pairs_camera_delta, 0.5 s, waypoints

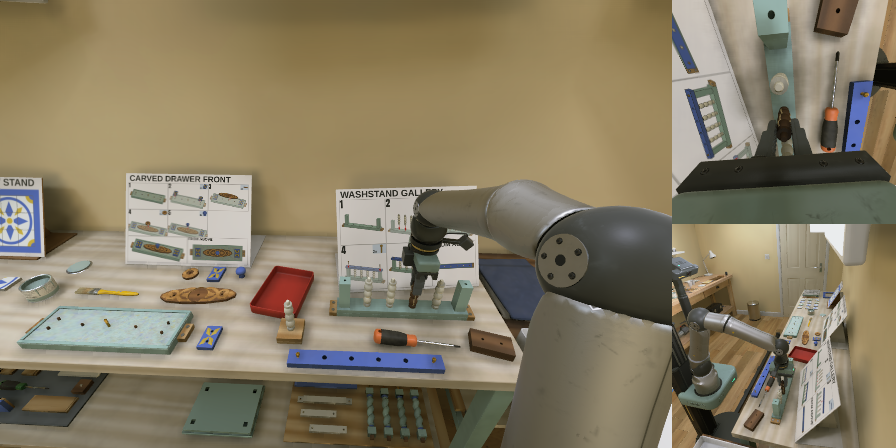R 203 158 685, 0 86 52, -5 52 -85, 19. Camera 584, 0 -86 -52

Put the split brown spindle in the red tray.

position x=+0 y=-53 z=-32 rotation rx=-0.1 ry=+0.0 rz=+0.1 grip=-19
